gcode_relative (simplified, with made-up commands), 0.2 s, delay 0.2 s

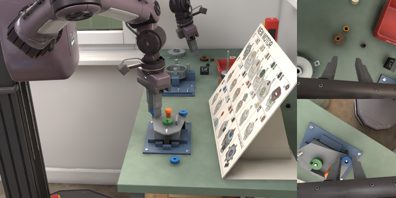R 381 -212 69, 0 0 -100, -47 88 0, 24. L 566 331 58, 29 6 -95, 22 -98 1, 40. Base. Camera 363 -1192 571, 0 90 -43, 100 -2 -4

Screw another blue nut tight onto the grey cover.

T1 G91 G1 X0.0 Y0.0 Z0.0 A0.0 B0.1 C-0.4 S38.7
